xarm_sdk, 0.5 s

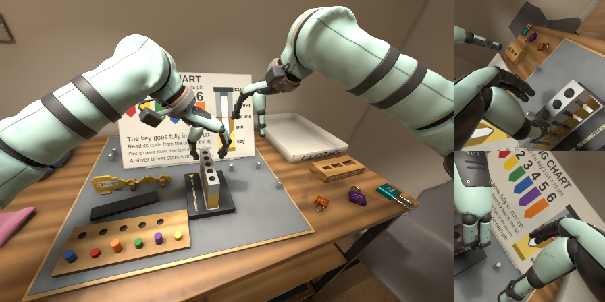R 604 -185 198, -3 6 -100, 94 33 -1, 81, tips 13 -10 103, 18 89 104, 3 90 105. L 572 -90 140, 0 -3 -100, 0 100 -3, 43, tips 13 -11 104, 18 -67 106, 4 -67 105. Base. Head -16 17. Camera 257 -27 374, 78 -26 -57, -26 -96 9
right.set_servo_cartesian([603.7, -185.3, 197.9, -179.6, -3.8, 109.3])
right.set_gripper_position(850)
right.move_thumb(12.7, -10.5, 103.3)
right.move_index(17.8, 89.1, 104.2)
right.move_middle(3.4, 89.7, 105.2)
left.set_servo_cartesian([572.2, -89.9, 140.4, -178.4, 0.0, 179.8])
left.set_gripper_position(458)
left.move_thumb(12.7, -11.4, 104.2)
left.move_index(17.7, -67.3, 105.6)
left.move_middle(3.5, -67.5, 105.1)
base.move(0.0, 0.0, 0.0)
head.move(-15.7, 16.6)

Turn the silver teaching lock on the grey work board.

right.set_servo_cartesian([604.1, -183.7, 197.9, -179.5, -3.7, 109.3])
right.move_thumb(12.6, -10.3, 103.3)
right.move_index(17.8, 89.0, 104.3)
right.move_middle(3.4, 89.6, 105.3)
left.set_servo_cartesian([572.0, -88.1, 135.2, -178.3, 0.0, 179.8])
left.move_thumb(12.5, -11.3, 104.4)
left.move_index(17.7, -67.5, 105.6)
left.move_middle(3.5, -68.1, 105.2)
base.move(0.1, 0.0, 0.0)
